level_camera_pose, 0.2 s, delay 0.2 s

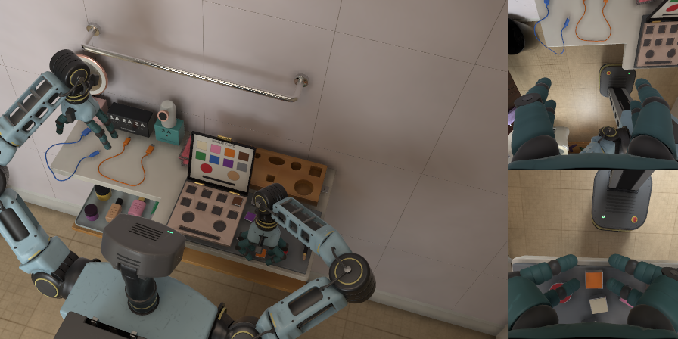R 99 1498 772, -7 96 -28, -97 0 23, 35, tips 19 -26 110, 19 26 110, -19 25 110, -19 -25 110. L -353 1204 962, 0 100 0, 95 0 -32, 112, tips 19 66 131, 19 -66 131, -19 -66 131, -19 66 131. Base. Camera 1525, 5 81 58, 100 -6 0
R525874443493596472403500523035t500500500i500500500m500500500r500500500 L412801491500600500595500468112t500500500i500500500m500500500r500500500 B500500500

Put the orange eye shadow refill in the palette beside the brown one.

R524879443493596472403500523028t500504499i500496499m500496499r500504499
